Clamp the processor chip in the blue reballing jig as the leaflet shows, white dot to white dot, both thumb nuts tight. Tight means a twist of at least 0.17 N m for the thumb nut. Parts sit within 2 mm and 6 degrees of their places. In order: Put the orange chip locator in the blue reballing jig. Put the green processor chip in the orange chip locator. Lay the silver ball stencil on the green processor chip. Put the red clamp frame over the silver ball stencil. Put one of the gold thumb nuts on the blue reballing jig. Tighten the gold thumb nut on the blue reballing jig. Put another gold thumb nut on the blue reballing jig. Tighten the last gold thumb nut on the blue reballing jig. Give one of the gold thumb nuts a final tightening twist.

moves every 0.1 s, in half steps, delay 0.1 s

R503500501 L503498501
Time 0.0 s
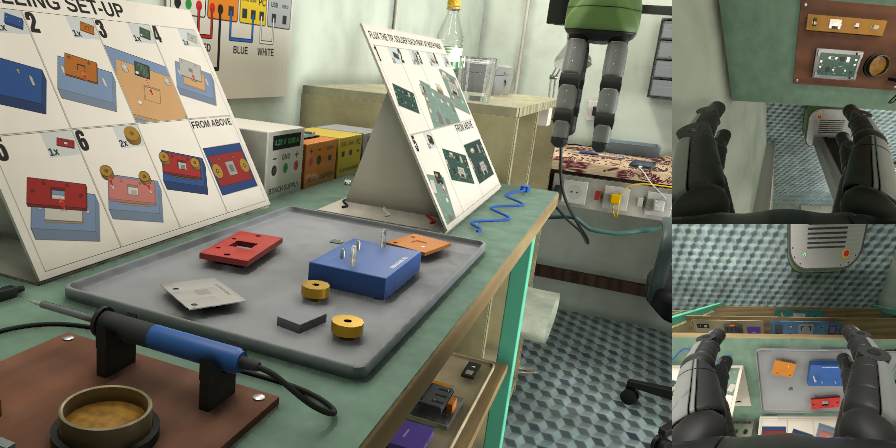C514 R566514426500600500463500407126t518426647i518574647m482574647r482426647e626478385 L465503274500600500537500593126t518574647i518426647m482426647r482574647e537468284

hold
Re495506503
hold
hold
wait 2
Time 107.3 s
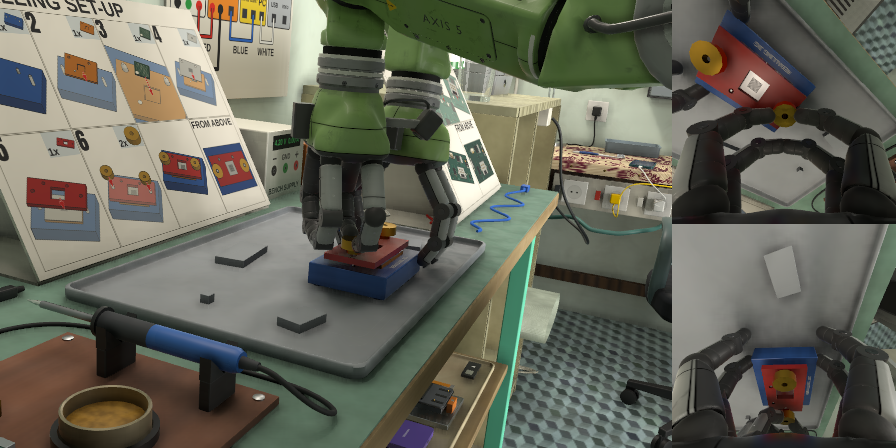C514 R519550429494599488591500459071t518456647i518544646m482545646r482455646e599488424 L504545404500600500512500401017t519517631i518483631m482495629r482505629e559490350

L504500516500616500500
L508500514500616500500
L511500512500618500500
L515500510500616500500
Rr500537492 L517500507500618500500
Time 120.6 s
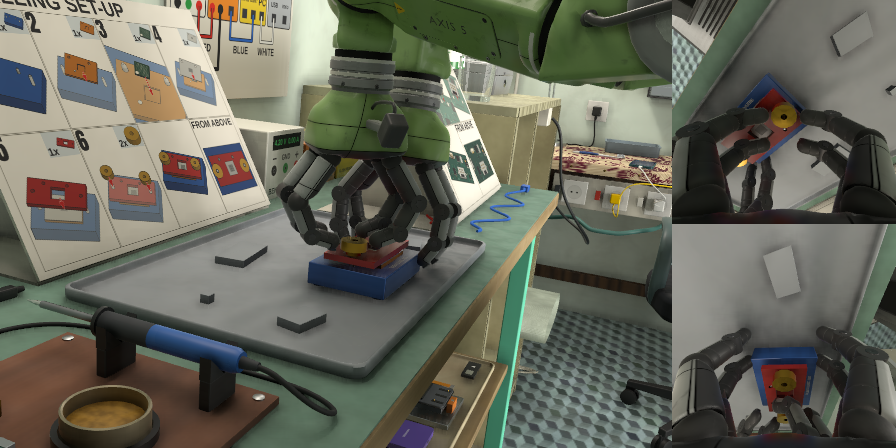C514 R519550429494599488591500459071t518456647i518544646m482545646r482455646e600488424 L506545408501600500414500448030t518523631i518477630m482478630r482523630e558489352

L491498484500384500500
L495498482500384500500
L497498481501384502500
L501500481501382502500
L506500481500382500500
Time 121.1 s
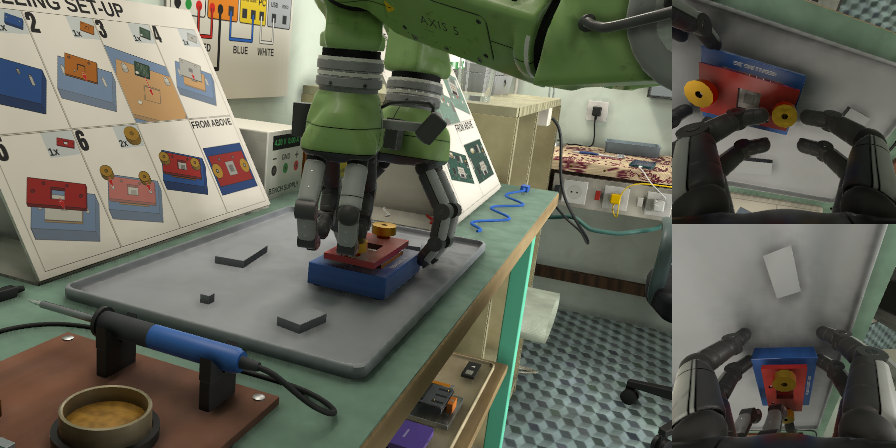C514 R519550429494599488591500459071t518456647i518544646m482545646r482455646e600488424 L504545405500600500493500400030t518523631i518477630m482478630r482523630e558490350

L508500482500384500500
L512498484500384500500
L514498488500384500500
L516500491500392500500
L513498495500412500500
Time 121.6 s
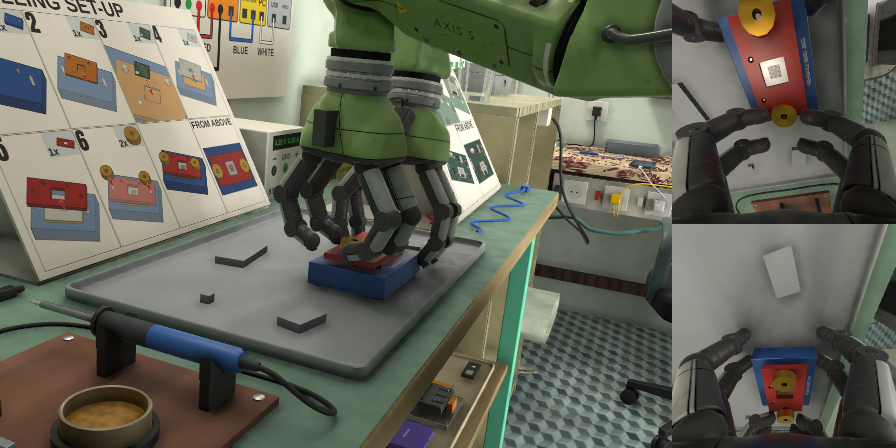C514 R519550429494599488591500459071t518456647i518544646m482545646r482455646e600488424 L506545401500600500584500445030t518523631i518477630m482478630r482523630e561492347

L512498496500442500500
L508500498500472500500
hold
L500498500
hold
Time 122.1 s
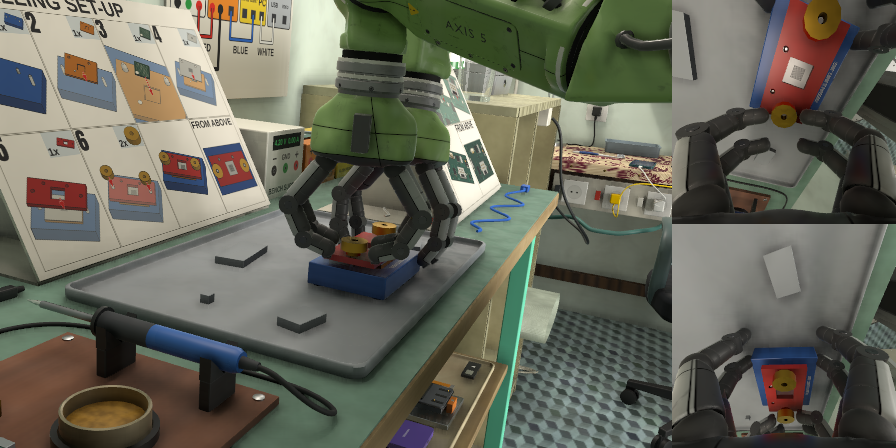C514 R519550429494599488591500459071t518456647i518544646m482545646r482455646e599488424 L508546400499600500599501489030t518523631i518477630m482478630r482523630e562493346

hold
Lt500497500i500502500m500502500r500498500
Lt500495500i500505500m500505500r500495500
hold
Lt500497500i500505500m500505500r500495500
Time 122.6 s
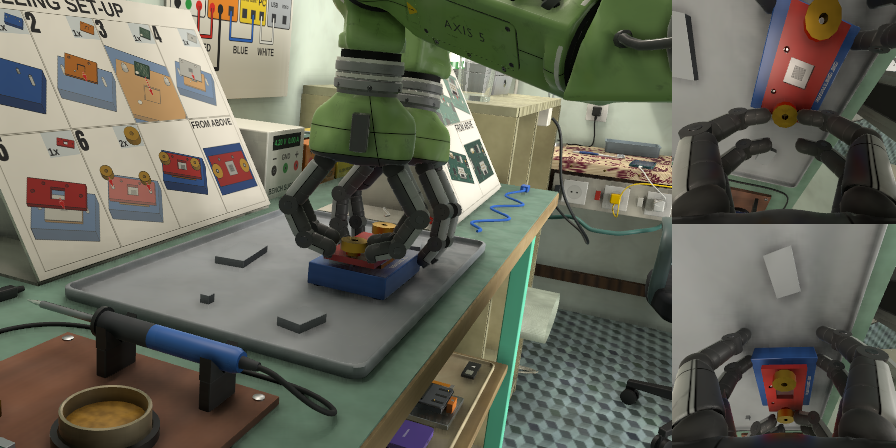C514 R519550429494599488591500459071t518456647i518544646m482545646r482455646e600488424 L508545400499600500599501488023t518519631i518480630m482480630r482520630e562493346

Lt501502500i500505500m500505500r500495500
Li500505500m500505500r500495500
Li500499500m500505500r500495500
Lm500505500r500495500
Lm500505500r500495500
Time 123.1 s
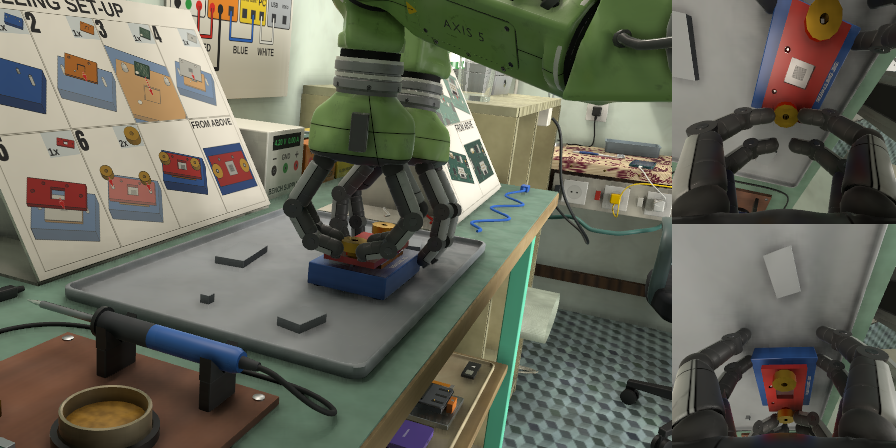C514 R519550429494599488591500459071t518456647i518544646m482545646r482455646e600488424 L508545400499600500599501488022t519521631i518483631m482488630r482513631e562493346

Lm500505500r500495500
Lm500505500r500495500
Lm500505500r500495500
Lt500492497i500509496m500506496r500493496
Lt500495500i500502500m500502500r500498500
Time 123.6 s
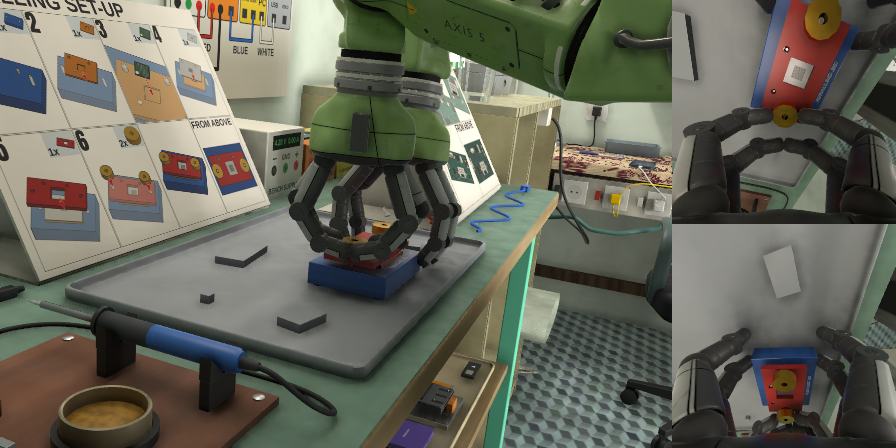C514 R519550429494599488591500459071t518456647i518544646m482545646r482455646e599488424 L508545400499600500599501488022t519520631i518482631m482494631r482507631e562493346

Lt500498500m500501499r500498499
Lt499493497i500509495m500510494r500490494
Lt499487493i500518489m500518487r500482487
Lt500485491i500522486m500522484r500479484
L502498499500502500500m500521485
L497498499500526500500t500484491i500522487m500521485r500478484
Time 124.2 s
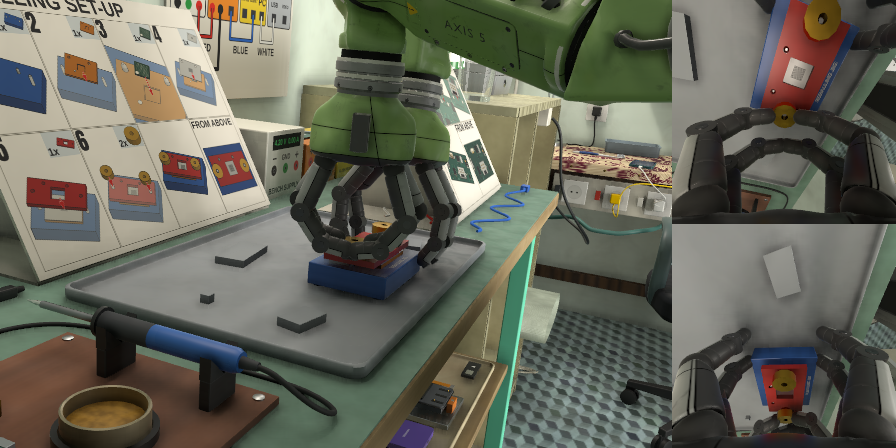C514 R519550429494599488591500459071t518456647i518544646m482545646r482455646e599488424 L508545400499600500599501488016t518516630i518484630m482495630r482505630e562493346

L494498501500556500500
L488498504500586500500
L486500508500606500500
L488500511500614500500
L489500513500616500500
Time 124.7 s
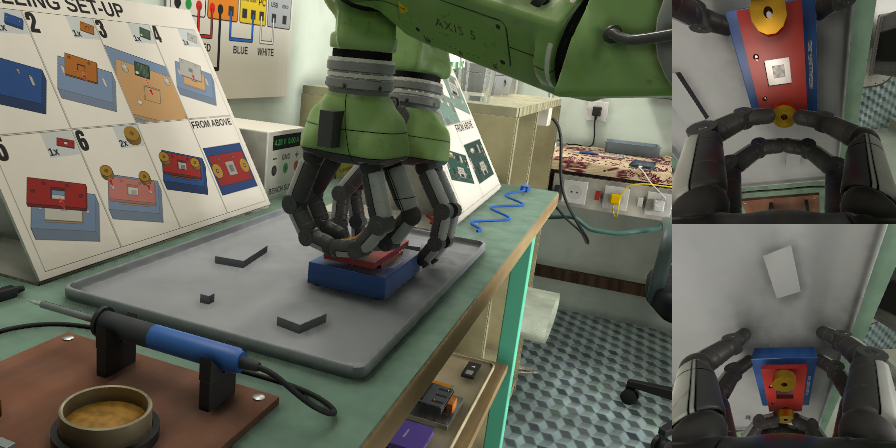C514 R519550429494599488591501459071t518456647i518544646m482544646r482455646e599488424 L506545401500600500577500436016t518516630i518483630m482495630r482505630e560492347

L492500515500616500500
L498500517500618500500
L501500518500618500500
L505500518500618500500
L509500516501618502500
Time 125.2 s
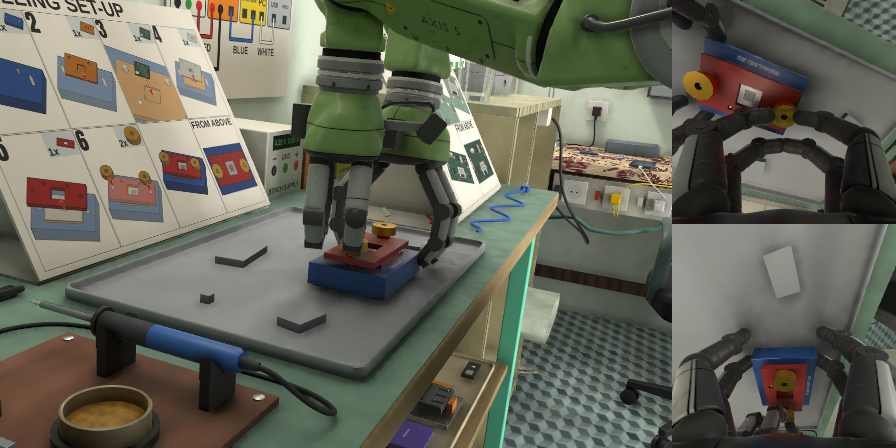C514 R519550429494599488591500459071t518456647i518544646m482544646r482455646e599488424 L504545405500600500482500402016t518516630i518483630m482495630r482505630e558490350

L512500514501616502500
L516500512500618500500
L516500509500618500500
L518500504500616500500
L519500501500618500500t501485491i499523486
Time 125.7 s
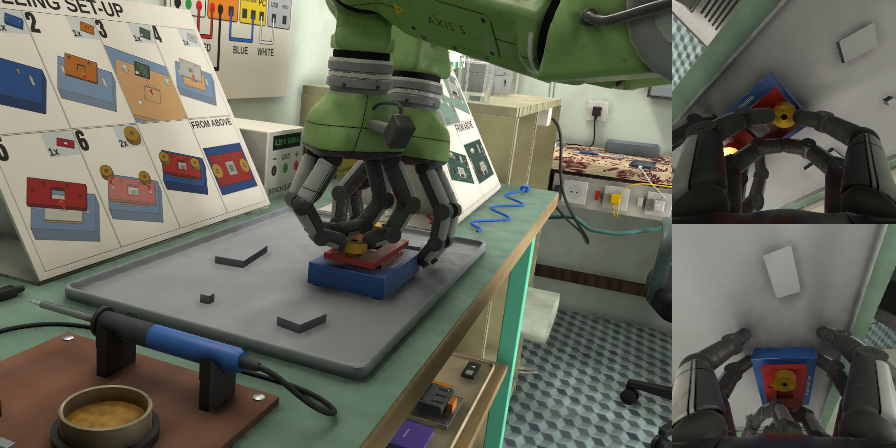C514 R519550429494599488591500459071t518456647i518544646m482544646r482455646e599488424 L507546409501600500405501468016t518516630i518483630m482495630r482505630e558489352

L520500499500618500500
L519500492500618500500i499523486
L517500489500618500500i499523486
L515500485500618500500i499523486
L511500483500618500500i499523486
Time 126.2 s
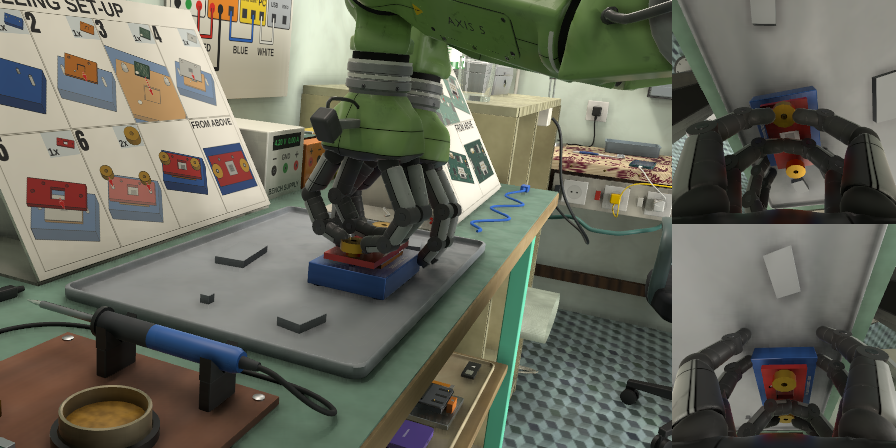C514 R519550429494599488591500459071t518456647i518544646m482544646r482455646e599488424 L511546408501600499427501568016t519516630i518483630m482495630r482505630e561488350

L508500482500618500500i499523486
L503500480500616500500i499523486
L499500480500616500500i499523486
L497500481500618500500i499523486e504500491
L493500483500618500500i499523486e501502493
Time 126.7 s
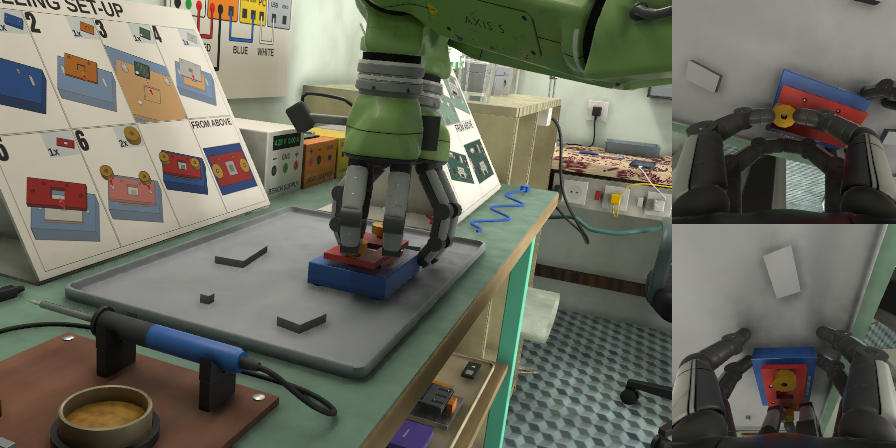C514 R519550429494599488591500459071t518456647i518544646m482544646r482455646e599488424 L513546404500600499524501597016t519516631i518483630m482495630r482505630e564487346

L488500486500618500500i499523486
L486500487500616500500i499523486
L486500491500598500500i499523486
L489500497500574500500i499523486
L495500498500544500500i499523486
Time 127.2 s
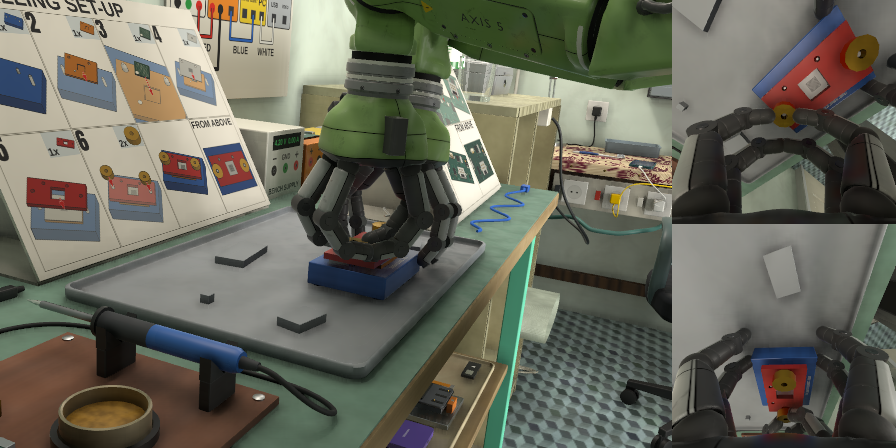C514 R519550429494599488591500459071t518456647i518544646m482544646r482455646e599488424 L510546400500600500595500531016t519516631i518483630m482495630r482505630e564486345

Li499523486
Li499523486
Li499523486
Lt500488493i499519490m500518488r500482488
L502500499500496500500t500495497i500508497m500508496r500492496
L502500499500490500500t500501500i500500501m500501500r500499500
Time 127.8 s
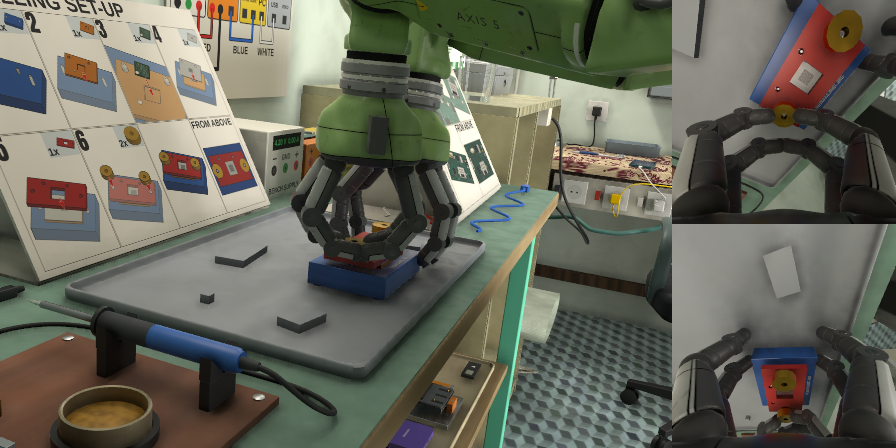C514 R519550429494599488591500459071t518456647i518544646m482544646r482455646e599488424 L509546400500600500599500512016t519516631i518483630m482495630r482505630e563486345

L504500500500470500500t500501500i500499500m500499500r500501500
L510500501500446500500t500501500i500498500m500499499r500501499
L514500504500416500500t500502500i500498500m500498499r500502499
L514498509500394500500t500504500i500495499m500495499r500505499
L514498513500384500500t500509500i500490499m500485500r500515500
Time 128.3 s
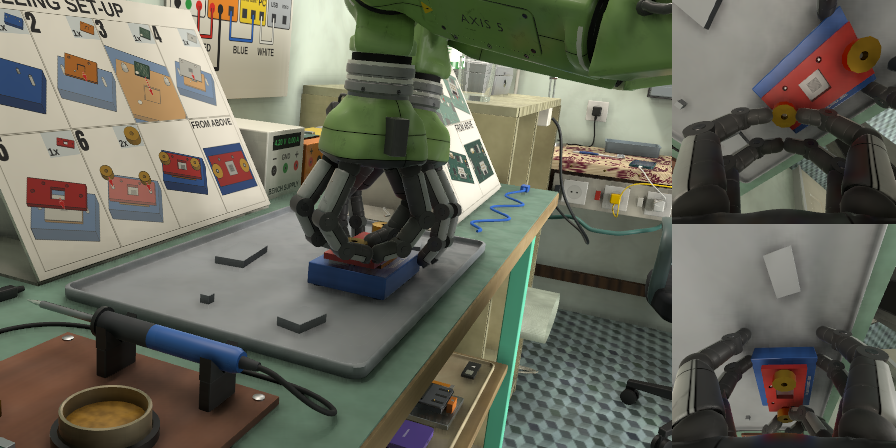C514 R519550429494599488591500459071t518456647i518544646m482544646r482455646e599488424 L511546401500600500588500548022t519519631i518481631m482493630r482507631e564487345

L512498514500380500500t499507500i500493499r500514500
L509498516500378500500t499501499i500497500
L507500517500378500500t500497499i500502500
L501498518500380500500t500497500i500504500m500498500
L497500515500380500500
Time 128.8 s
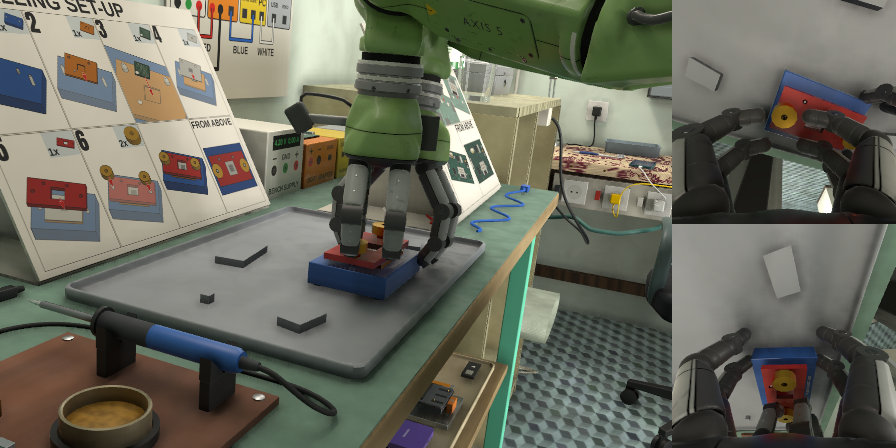C514 R519550429494599488591500459071t518456647i518544646m482545646r482455646e599488424 L513546405500600499488501599033t518524630i518475630m482478630r482522631e563488348

L491498514500380500500
L489498513500380500500
L487498509501380502500
L485498506501382502500
L485498501500382500500
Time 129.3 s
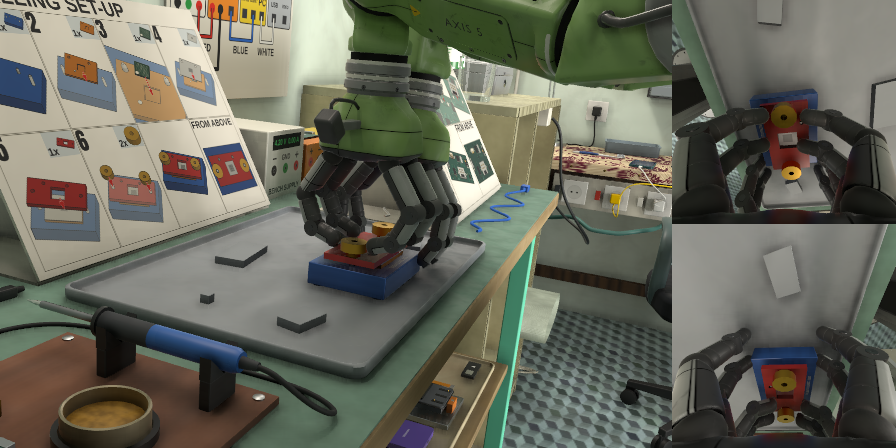C514 R519550429494599488591500459071t518456647i518544646m482545646r482455646e600488424 L510546409500600500410501544030t518523631i518477630m482477630r482523631e560489350

L484498500500380500500
L484498495500380500500
L486498491501380502500
L488498486501380502500
L490498485500380500500
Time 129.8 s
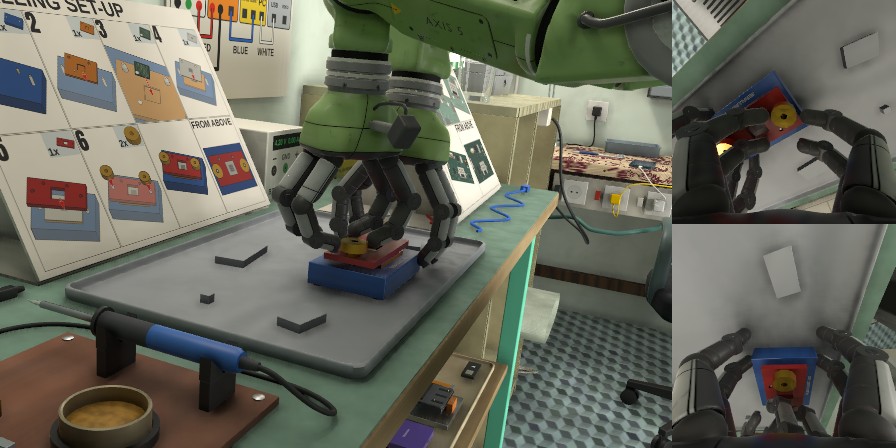C514 R519550429494599488591500459071t518456647i518544646m482545646r482455646e600488424 L506546408500600500419500441030t518523631i518477630m482477630r482523631e558489352

L493500483500380500500
L497498481500380500500
L501500481500380500500
L504498482500384500500
L508500485500400500500
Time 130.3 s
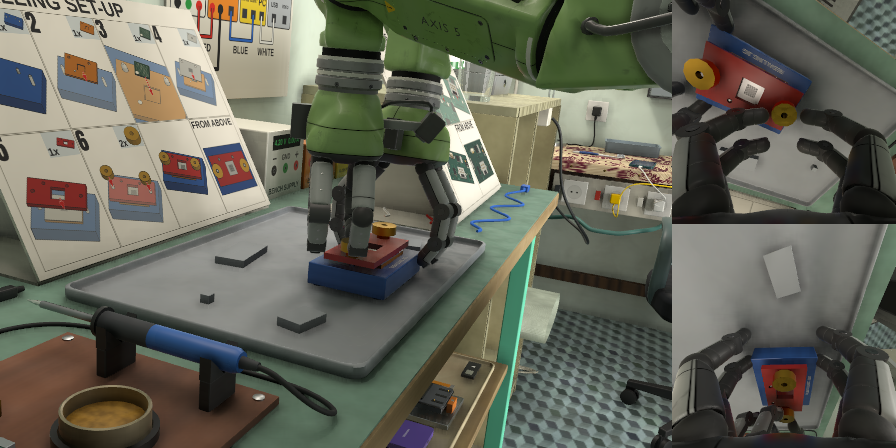C514 R519550429494599488591500459071t518456647i518544646m482545646r482455646e600488424 L504545404500600500515500401030t518523631i518477630m482477630r482523631e558491350

L508498489500422500500
L505500493500456500500
L503500496500484500500
hold
hold
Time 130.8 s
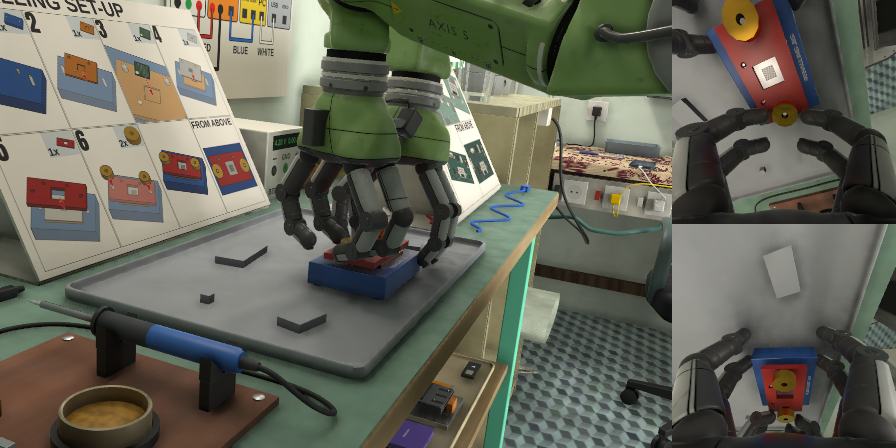C514 R519550429494599488591500459071t518456647i518544646m482545646r482455646e599488424 L505546402500600500567500425030t518523631i518477630m482477630r482523631e560492348

Lt500495500i500504501m500505500r500495500
hold
Li500505500m500505500r500495500
Lt500502500i500505500m500505500r500495500
Li500505500m500505500r500495500
Li500500499m500505500r500495500
